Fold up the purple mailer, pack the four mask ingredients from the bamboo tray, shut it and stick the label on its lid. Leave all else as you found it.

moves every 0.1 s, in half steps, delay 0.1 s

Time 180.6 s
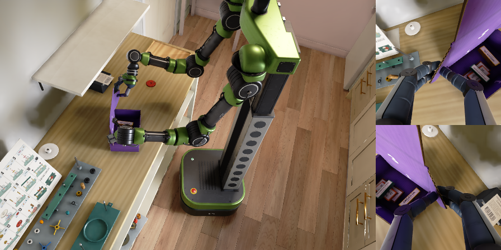C554 R431848552441576472437480575000t500491642i512503644m488509645e537818587 L433848479440576525558519579000t500510642i512498644m488490645e539817470

R518498491481522481500 L518498513520478485500
R518498489480522483500 L518498515520478485500
R516498486478522483500 L516498514522478485500
R516498486478522485500 L514498516522478487500
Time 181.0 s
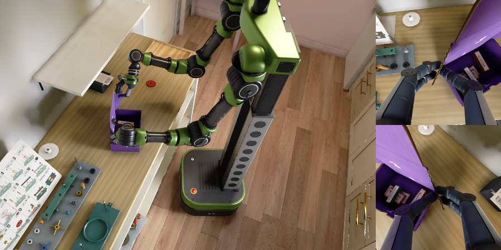C554 R433848551446579471446493584000t500491642i512503644m488508645e539818587 L436848481445579526549506587000t500509642i512498644m488492644e541818471

R514498484476522487500 L513498518524478489500
R513498482476520487500 L511498518524478491500
R513498482474520489500t500522488i500480488m500482492 L511498518524478491500m500517492
R511498480474520489500 L509498518524480491500
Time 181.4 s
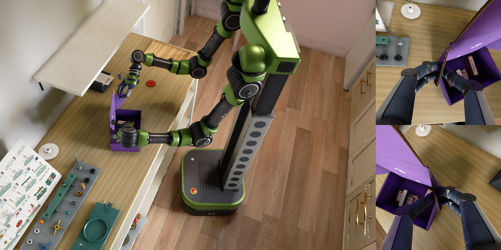C554 R435848548448579467458510590000t500491643i512503644m488506644e542820588 L438848483447579529536490593000t500510642i512498644m488494644e544819471

R511500480474522491500 L507498520526480493500
R509500480474522491500t500524487m500485493 L505498522526480493500
R507500478474520491500 L505500522526480495500i500520488m500515493
R505500474476518493500 L503500526524480495500
